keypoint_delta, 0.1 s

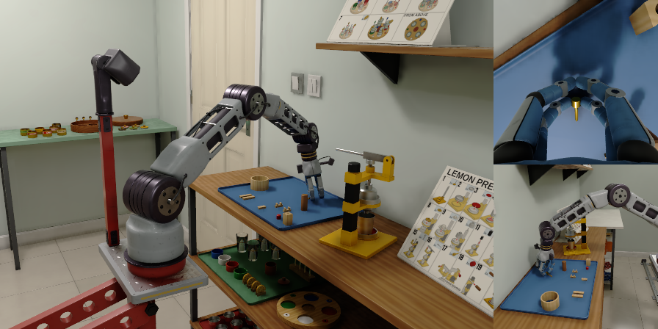R 276 602 1764, 22 98 0, 2 0 -100, 0, tips 18 -6 146, 18 7 146, -18 14 146, -18 -14 146. Base. Camera 1449, 0 26 96, 100 -1 0

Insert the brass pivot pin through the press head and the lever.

R500485500500499500500499500t500503498i500497499m500496499r500504499 B500500500
